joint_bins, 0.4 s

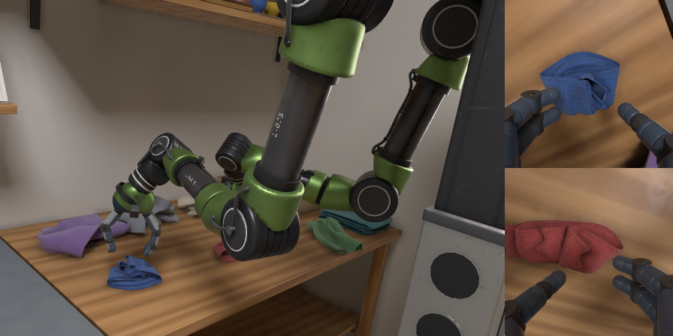R joints -24 7 95 -41 -97 -93, 512 -111 84, 7 1 -100, -37 93 -2, 49, tips 0 -33 146, 12 33 147, -12 33 147. L joints -13 7 95 -36 -84 -117, 541 179 82, 1 0 -100, 62 79 0, 60, tips 0 40 146, 12 -38 147, -12 -37 147. Torso joints 697. Base. Camera -266 745 533, 63 -74 -23, -74 -66 13

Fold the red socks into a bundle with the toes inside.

125 132 121 128 106 174 67 128 133 128 128 124 128 128 124 128 127 134 118 120 113 155 93 128 124 128 128 132 128 128 132 128 128 128 128 128
